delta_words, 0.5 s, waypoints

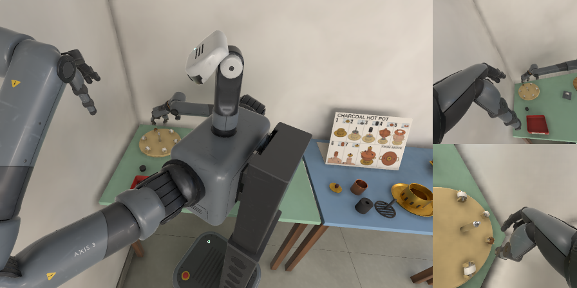R -300 802 1043, -16 93 34, -98 -10 -16, 24, tips 17 18 123, 26 74 125, 6 44 75, -13 41 67. L -303 297 494, 18 94 28, 31 21 -93, 96, tips 17 13 122, 29 -106 123, 6 -107 125, -18 -107 121. Base. Camera 1678, 3 68 73, 100 -5 0

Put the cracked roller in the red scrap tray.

R left 26 down 13 away 19 open 1t500499500i500500500m500500499r500500499 L left 1t500500500 B500500500
